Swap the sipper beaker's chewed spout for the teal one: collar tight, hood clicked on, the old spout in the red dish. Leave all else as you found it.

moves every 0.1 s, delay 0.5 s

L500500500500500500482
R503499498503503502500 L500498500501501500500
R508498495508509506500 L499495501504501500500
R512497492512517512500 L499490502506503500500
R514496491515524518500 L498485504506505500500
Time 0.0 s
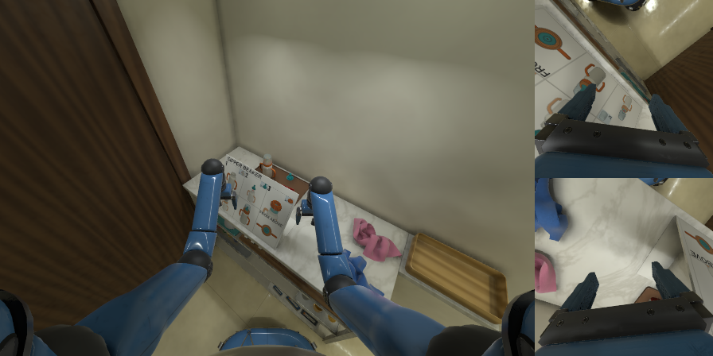C546 R546681358500600500400500500094e551648282 L451673373500600500400500500094e448639296

R513497491514528521500 L497480506507506501500
R509498492511529523500 L495476509509508501500
R505498494508528524500 L493474511509509502500
R502499495505527524500 L491474513508510503500
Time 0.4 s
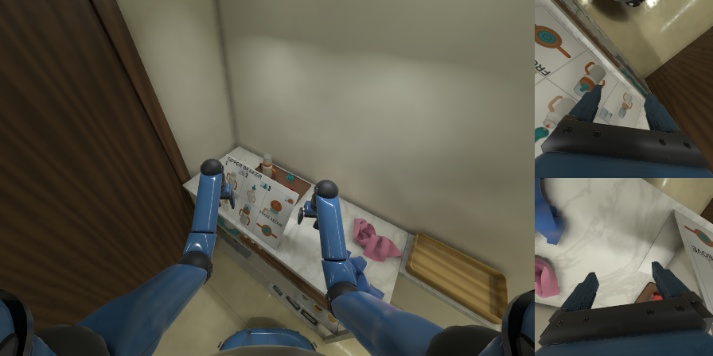C546 R548680357494599509401493509094e553649278 L451672373500600504400500501076e449640295

R499501496502526525500 L489474514506511503500
R496502497501525525500 L487475514505511503500
R495502497500524525500 L486476515505511504500
R495502496498524526500 L485477516504511504500
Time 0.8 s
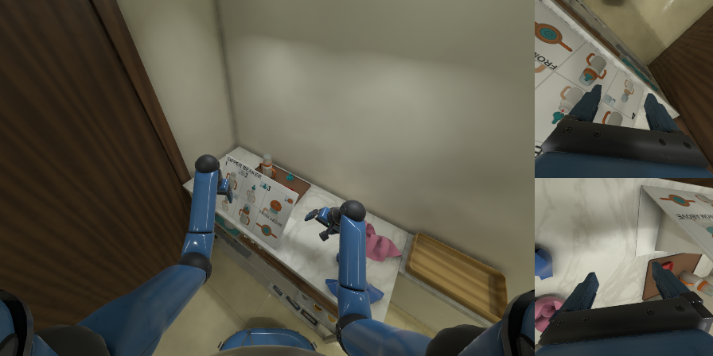C546 R553679354471589535421458544094e556655262 L449663377500599516401498512076e447640296

R493503496497523527500 L484479516502512504500
R491504498496522527500 L482481517500512504500
R490504500495521527500 L481483518499511504500
R490503501495521527500 L481485518498511504500
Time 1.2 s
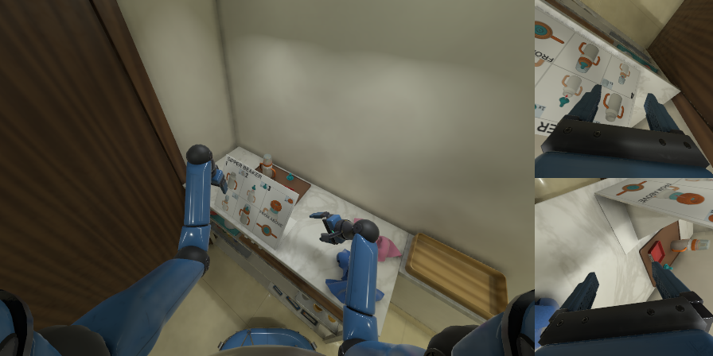C546 R552679352457574552465434566094e556656249 L444651383499597525404491528076e446637299

R490503501495520528500 L482487516497510503500
R490502501495519528500 L485489513497509502500
R491502502494519527500 L490491509498506502500
R491502503494518527500 L494494505499504501500
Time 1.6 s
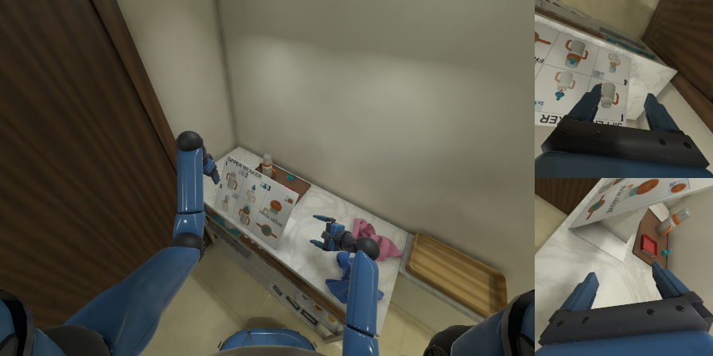C546 R549681351450558565519434573094e552656239 L437642390498596528412485545076e443631307

R492501502495516526500 L497497502
R495500501495514523500 L499499501
R497501501496510517500
R497501502498506511500
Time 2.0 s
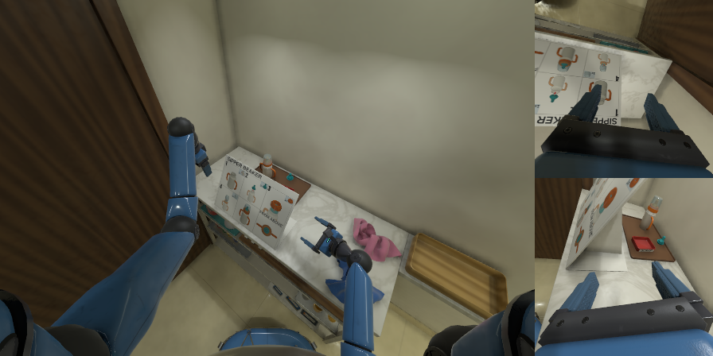C546 R544682351450542576564459565094e550656231 L429637397497597523420484558076e439622314

R497500501499503505500
hold
hold
hold
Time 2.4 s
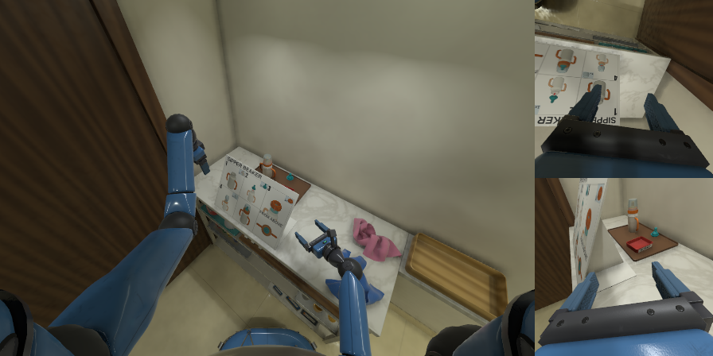C546 R541683352456532584587493549094e550655226 L428636398498597523422484560076e438619316

B502502497
B506505490
B511511480
B517516470
R499501503500500500500 B523520461
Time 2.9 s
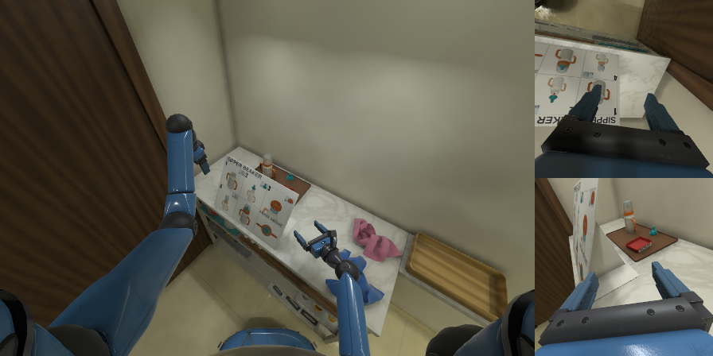C546 R540683353457530585589500545094e550655225 L428636398498597523422484560076e438619316

B527524454
B530527448
B533529444
B535530441
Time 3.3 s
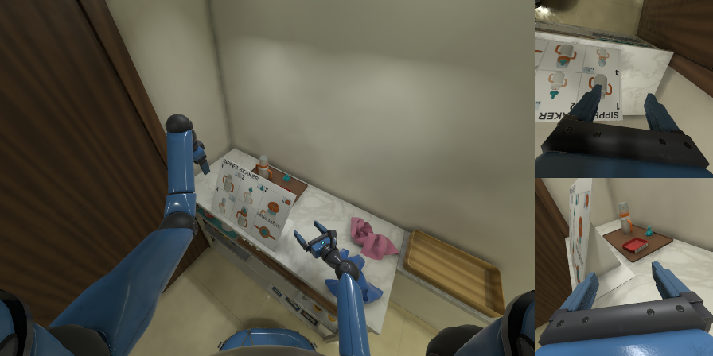C546 R540683353457529585589500545094e551655226 L428635398497597523422483560076e437620315

B535530440
R500500500 B534529441
B532528444
B530526448
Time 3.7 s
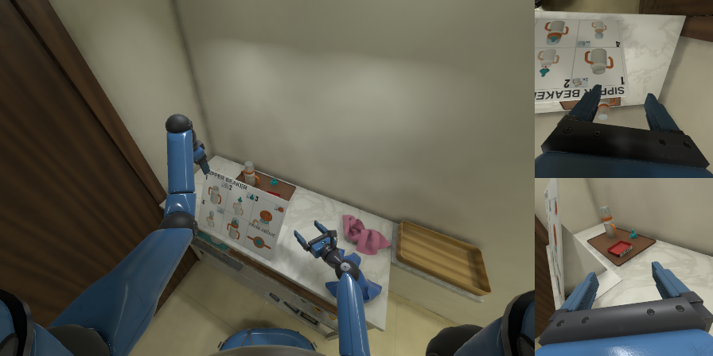C546 R541683353457530585589500545094e552655225 L428636398498597523422484560076e438620313

B526523454
B521520462
B516515471
B511510480
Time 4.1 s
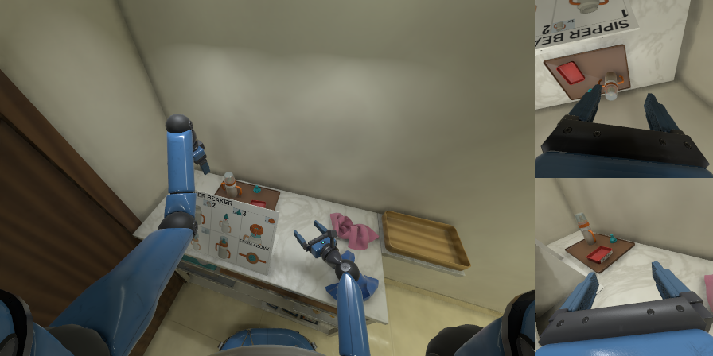C546 R541683353457530585589500545094e552655224 L428636398498597523422484560076e438619313

B505505491
hold
hold
hold
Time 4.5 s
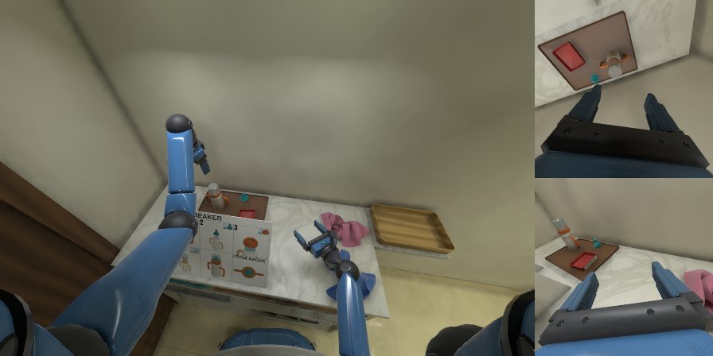C546 R541683353457530585589500545094e552654224 L428636398498597523422484560076e438619314

hold
hold
L500506501499500500500
L500513500497500500500
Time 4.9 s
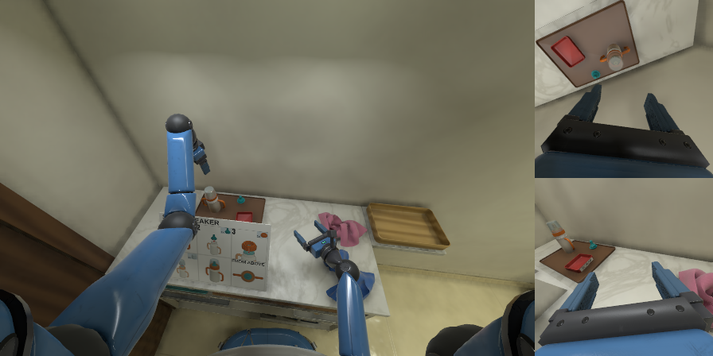C546 R541683353457530585589500545094e551655225 L428636398497597523422484560076e438619316

L501524499495500499500
L501533499493500499500
L501540499492500499500
L502543500492500499500
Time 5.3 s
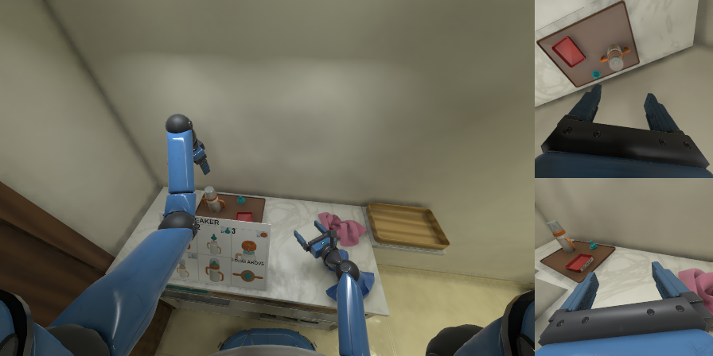C546 R541683353457530585589500545094e551655225 L428636398497597523422484560076e438619316

L501542500492500499500
L501537500492500499500
L501526499495500500500
L501515499497500500500
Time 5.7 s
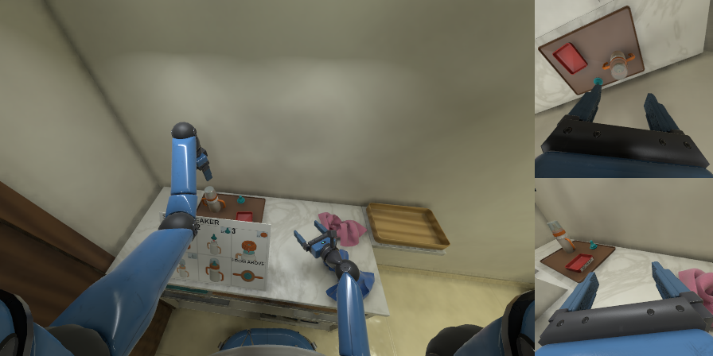C546 R541683353457529585589500545094e550655225 L429649398499599514421490561076e438620316

L500507499
L500501500
hold
hold
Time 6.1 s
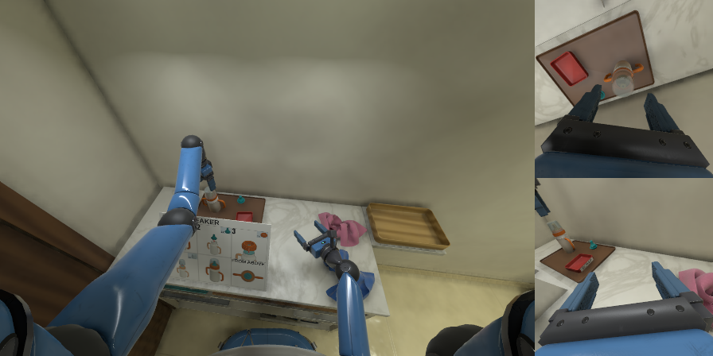C546 R541683353457530585589500545094e551654225 L429666398500600501421499562076e438617317

L500508500
L500516500
L500522499
L500525499
L500522500
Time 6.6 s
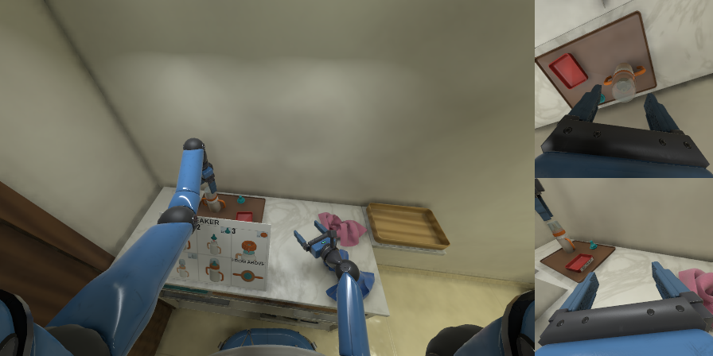C546 R541683353457529585589500545094e550655225 L429669398500600500421500562076e438616319

L500514500
L500506500
hold
hold
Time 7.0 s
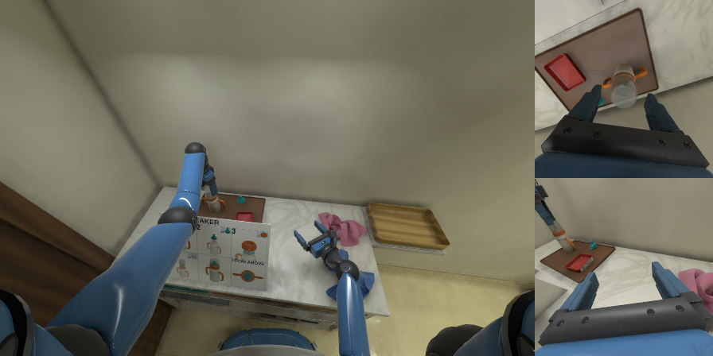C546 R541683353457530585589500545094e550655225 L429675398500600500421500562076e438616318

hold
L500500499
L500500499500500500460
L500500500500500500460
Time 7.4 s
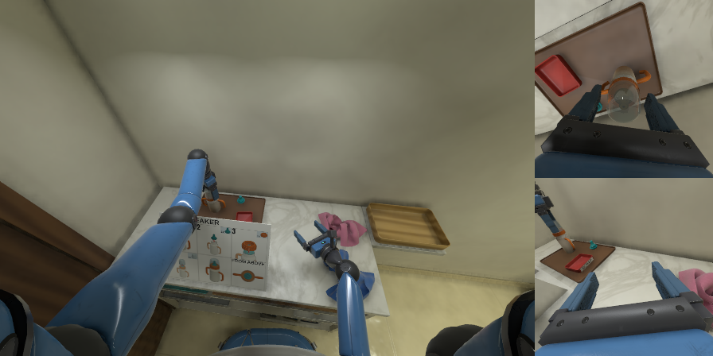C546 R541683353457530585589500545094e550654225 L429683398500600500421500562076e438616319

L500500500500500500460
hold
L501500500500500500460
L500500500500500500460
L500500500500500500490
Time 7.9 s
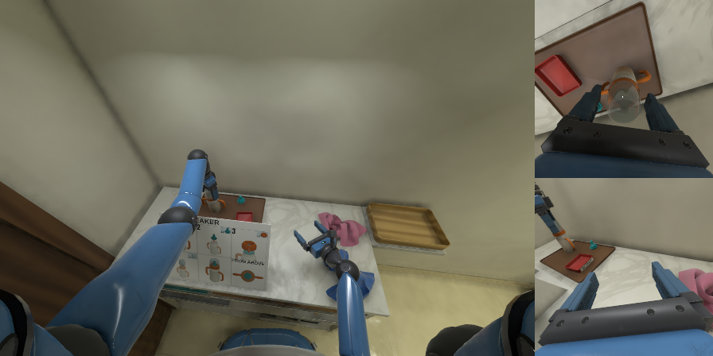C546 R541683353457530585589500545094e550655225 L429682398500600500421500562076e438616318

L500500500500500500490
L500496500500500500490
L500490500
L500481500
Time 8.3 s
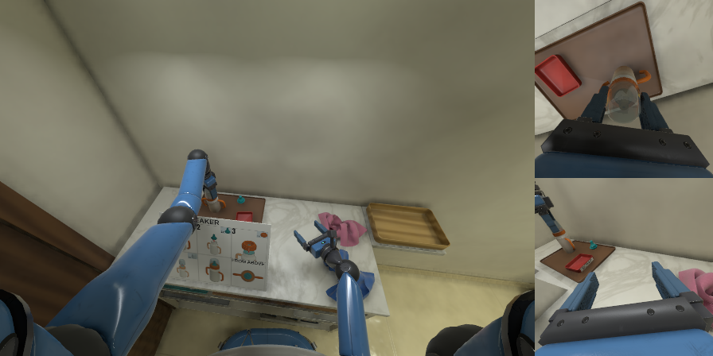C546 R541683353457530585589500545094e550655225 L429683398500600500421500562054e438616319

L501469499
L511465498500503500500
L527468495500507500500
L541478493500511500500
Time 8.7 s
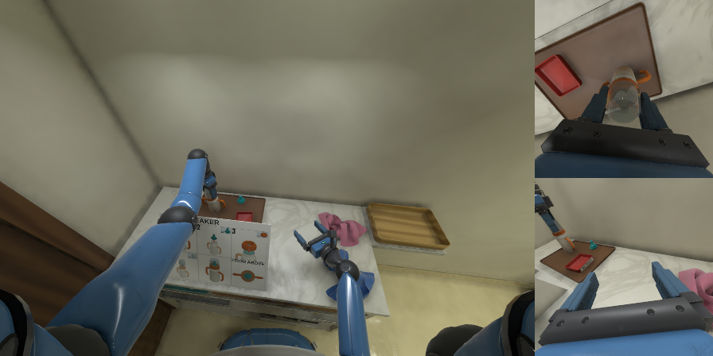C546 R541683353457530585589500545094e550655225 L429681398500600500421500562053e438616319

L549490492500513500500
L552497492499514500500
L552498492499514500500
L552498491500514500500
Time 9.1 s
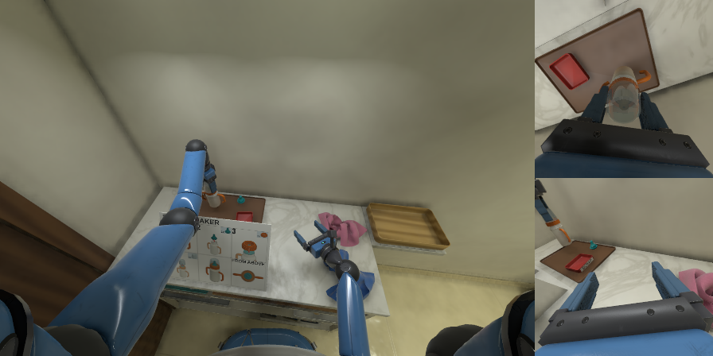C546 R541683353457530585589500545094e551655225 L433669397500600500423500564053e439617318

L552499490500514499500
L551499489500514499500
L551499488500514500500
L551499487500514500500
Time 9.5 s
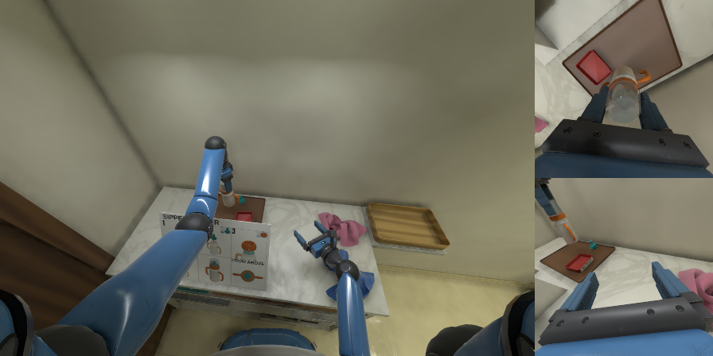C546 R540683353457530585589500545094e550655225 L454664394500600500438500578053e449620316

L551500486500514500500
L551501485500515499500
L550501484500515499500
L549501484500515500500
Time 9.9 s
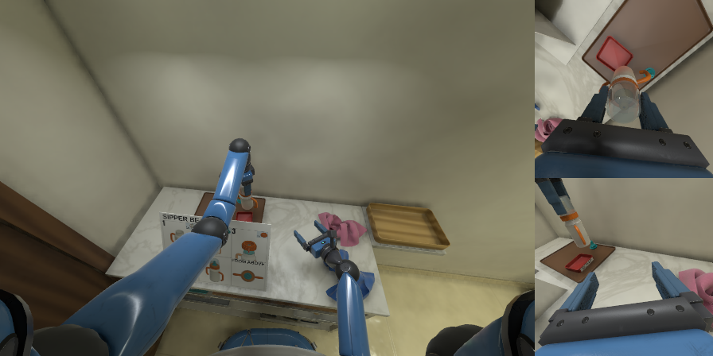C546 R541683353457530585589500545094e551655225 L477664389500600500456500590053e460622313

L549501483500515500500
L549503482500515500500
L548507482500514499500
L540515486500512499500
